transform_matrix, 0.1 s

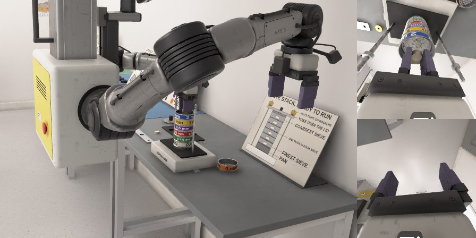R 386 -470 483, 0 0 -100, 0 -100 0, 94. L 530 303 228, 0 0 -100, 1 -100 0, 23. Base. Camera -289 -1220 721, 44 85 -30, 89 -44 5
right matrix: 1.000 0.000 0.000 0.386 0.000 -1.000 0.000 -0.470 0.000 0.000 -1.000 0.483; gripper: 0.094
left matrix: 1.000 0.007 -0.005 0.530 0.007 -1.000 0.001 0.303 -0.005 -0.001 -1.000 0.228; gripper: 0.023
base: 0.000 0.000 0.000

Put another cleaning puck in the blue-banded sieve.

left matrix: 1.000 0.002 -0.001 0.530 0.002 -1.000 0.002 0.303 -0.001 -0.002 -1.000 0.208; gripper: 0.017
